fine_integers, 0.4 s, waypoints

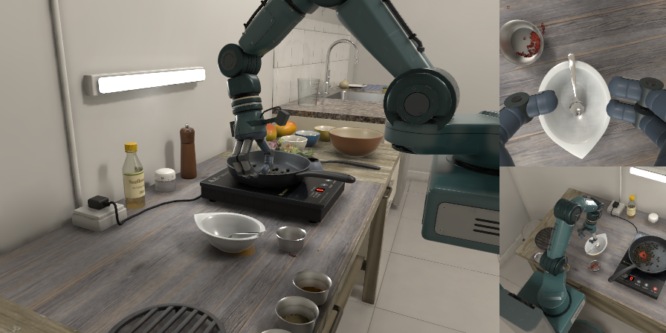R 460 81 179, -28 16 -95, 16 98 12, 34, tips 0 -25 108, 10 24 109, -10 23 109. Camera 158 744 426, 42 -86 -30, -90 -44 1
45955,8109,17860,-1981,-28355,-2109,3358,0,-2462,10818,967,2369,10922,-967,2303,10891

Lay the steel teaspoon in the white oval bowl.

done
